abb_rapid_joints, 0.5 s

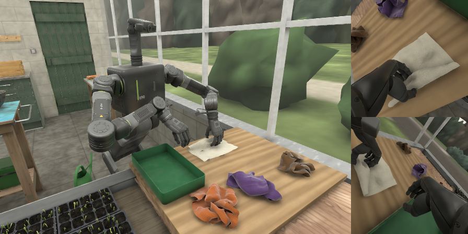R joints 67 34 -85 135 -150 87 -100, 356 -27 889, 3 8 -100, 95 31 6, 22, tips 15 28 124, 21 66 125, 4 66 125, -12 65 122, -28 68 109. L joints 42 51 -56 120 52 -88 42, 360 207 805, -40 10 -91, -88 23 42, 38, tips 14 -21 124, 21 -75 125, 4 -74 124, -13 -70 122, -28 -72 109. Torso joints 282. Base. Camera 983 -700 1379, -66 66 -36, 72 69 -4
T_ROB_R: MoveAbsJ [67.4,34.3,-84.7,135.2,-150.4,86.7,-100.4], vmax, fine, tool0;
T_ROB_R: g_MoveTo 22.3;
T_ROB_R: Set_thumb [15.3,28.4,124.1];
T_ROB_R: Set_index [21.1,65.9,125.0];
T_ROB_R: Set_middle [4.1,65.6,125.4];
T_ROB_R: Set_ring [-12.4,65.5,121.7];
T_ROB_R: Set_little [-27.5,68.0,109.3];
T_ROB_L: MoveAbsJ [42.5,51.3,-55.7,119.5,52.4,-87.5,42.2], vmax, fine, tool0;
T_ROB_L: g_MoveTo 38.4;
T_ROB_L: Set_thumb [14.2,-21.1,123.7];
T_ROB_L: Set_index [20.8,-75.2,125.5];
T_ROB_L: Set_middle [3.8,-73.8,124.3];
T_ROB_L: Set_ring [-12.6,-70.4,121.8];
T_ROB_L: Set_little [-28.0,-72.2,109.3];
Set_torso [281.8];
Set_base [0.0,0.0,0.0];

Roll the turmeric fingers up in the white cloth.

T_ROB_R: MoveAbsJ [65.3,29.1,-86.0,135.5,-155.8,92.4,-93.9], vmax, fine, tool0;
T_ROB_R: g_MoveTo 22.1;
T_ROB_R: Set_thumb [15.2,28.6,124.1];
T_ROB_R: Set_index [20.5,66.1,125.1];
T_ROB_R: Set_middle [4.1,66.3,125.3];
T_ROB_R: Set_ring [-12.4,66.0,121.1];
T_ROB_R: Set_little [-27.2,67.3,109.2];
T_ROB_L: MoveAbsJ [47.5,45.6,-56.8,110.7,59.7,-96.4,39.1], vmax, fine, tool0;
T_ROB_L: g_MoveTo 24.6;
T_ROB_L: Set_thumb [15.6,-30.4,122.7];
T_ROB_L: Set_index [20.9,-68.1,124.7];
T_ROB_L: Set_middle [3.9,-69.9,124.8];
T_ROB_L: Set_ring [-12.6,-67.5,121.8];
T_ROB_L: Set_little [-27.5,-69.7,109.3];
